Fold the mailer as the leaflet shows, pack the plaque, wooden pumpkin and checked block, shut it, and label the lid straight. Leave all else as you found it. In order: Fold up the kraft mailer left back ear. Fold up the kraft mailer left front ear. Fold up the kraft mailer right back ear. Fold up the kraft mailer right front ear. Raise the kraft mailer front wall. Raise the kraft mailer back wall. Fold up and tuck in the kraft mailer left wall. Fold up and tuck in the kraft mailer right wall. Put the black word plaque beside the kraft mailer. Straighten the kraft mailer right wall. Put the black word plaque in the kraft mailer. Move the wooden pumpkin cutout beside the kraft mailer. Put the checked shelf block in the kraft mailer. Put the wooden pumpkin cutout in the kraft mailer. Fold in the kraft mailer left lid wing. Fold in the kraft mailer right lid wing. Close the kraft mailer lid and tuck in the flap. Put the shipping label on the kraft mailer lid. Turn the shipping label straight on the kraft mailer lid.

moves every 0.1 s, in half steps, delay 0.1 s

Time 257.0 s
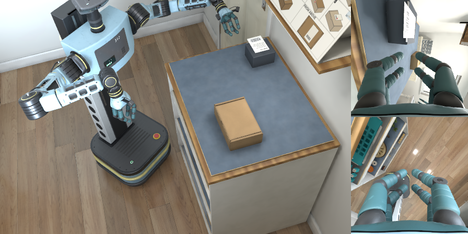C552 R422814504516598487438500422008t518488631i519512631m481512631r481488631e340766487 L552824645539531413513405473022t518519631i519481631m481481631r481519631e455819698

L530504513e526474499
hold
hold
hold
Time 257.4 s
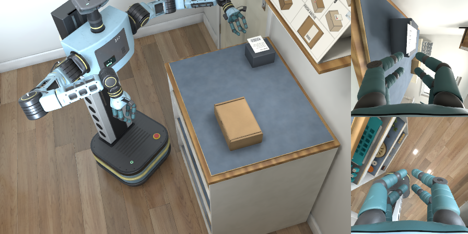C552 R422813504516598487438500422008t518488631i519512631m481512631r481488631e340766487 L559826648540531413513405472022t518519631i519481631m481481631r481519631e461814698

hold
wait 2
L495496498
hold
L497496497
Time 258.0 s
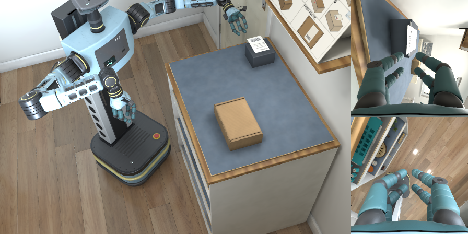C552 R422813504516598487438500422008t518488631i519512631m481512631r481488631e340766487 L559826648540531414513405472022t518519631i519481631m481481631r481519631e461813698

L497496497
hold
hold
hold
L512502501
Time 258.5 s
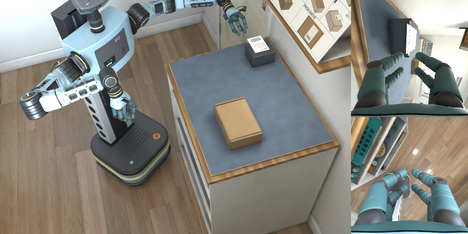C552 R422813504516598487438500422008t518488631i519512631m481512631r481488631e340766487 L559826647540531414513405472022t518519631i519481631m481481631r481519631e461813698

L528506503500502500500e532470492
L540508506e547424498
L543510511500502500500e558380497
L547514496e571364478
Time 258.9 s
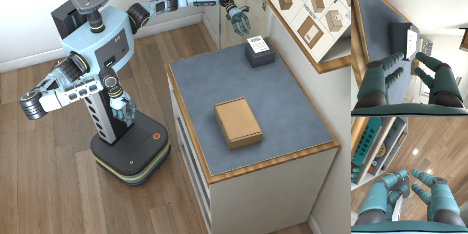C552 R422813504516598487438500422008t518488631i519512631m481512631r481488631e340766487 L564827648539531413513405472022t518519631i519481631m481481631r481519631e465809697

L552522460e583382451
L549524435
L537522437
L521514455
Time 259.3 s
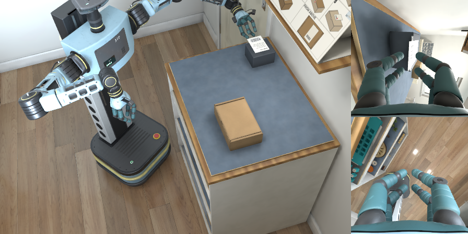C552 R422814504516598487438500422008t518488631i519512631m481512631r481488631e340766487 L571831643538531413513405472022t518519631i519481631m481481631r481519631e477789692

hold
L500498491
hold
hold
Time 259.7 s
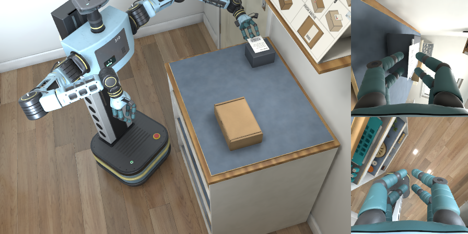C552 R422813504516598487438500422008t518488631i519512631m481512631r481488631e340766487 L574832639539531413513405472022t518519631i519481631m481481631r481519631e481787688

hold
L497498499t500495500i500505500m500505500r500496500
Lr500495500
Lt500495500i500506500m500505500
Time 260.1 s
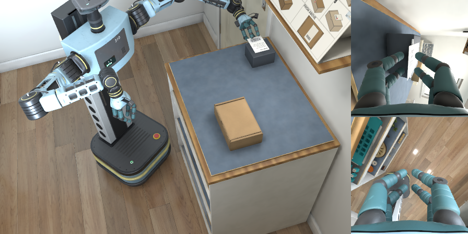C552 R422814504516598487438500422008t518488631i519512631m481512631r481488631e340766487 L574832638539531413513405472018t518517631i519483631m481483631r481517631e481787688

Lt500495500i500506500m500505500r500495500
Lt500495500i500506500m500505500r500495500
Lt500495500i500506500m500505500r500495500
Lt500495500i500506500m500505500r500495500
